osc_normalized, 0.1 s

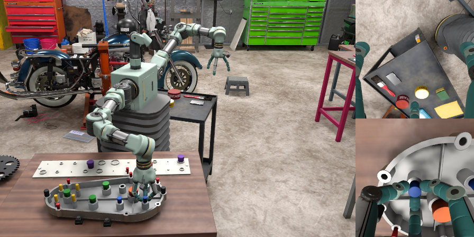R 381 -675 1064, 0 0 -100, -99 17 0, 18, tips 0 -18 146, 16 8 146, -14 8 146. L 414 435 1300, 0 0 -100, 0 -100 0, 142, tips 0 82 147, 71 -41 147, -71 -41 147. Base. Camera 839 -1623 1909, -29 86 -42, 94 33 1

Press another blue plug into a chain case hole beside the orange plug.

[-0.020, 0.058, 0.040, 0.003, 0.000, 0.014, 0.64, 0.000, -0.019, 0.003, 0.015, 0.010, 0.003, -0.019, 0.009, 0.002, 0.002, -0.002, 0.000, 0.000, 0.000, 0.000, -1.00, 0.000, 0.000, 0.000, 0.000, 0.000, 0.000, 0.000, 0.000, 0.000, 0.000, 0.000, 0.000]
